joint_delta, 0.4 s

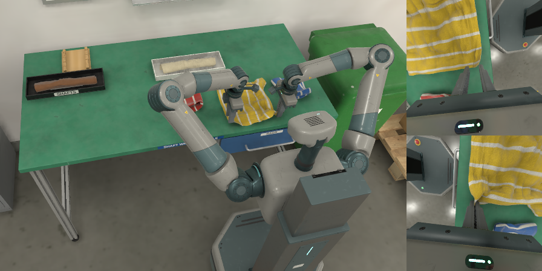R joints 132 28 -108 125 -60 73 -3, 434 -86 879, 5 0 -100, 100 0 5, 2. L joints 145 35 -121 126 -53 71 -18, 436 155 908, 5 -1 -100, -100 2 -5, 28. Torso joints 443. Base. Camera -574 588 2195, 58 -18 -80, -24 -97 5

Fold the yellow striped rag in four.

R500500500499501501499498 L471485540394525552333505 B500500500
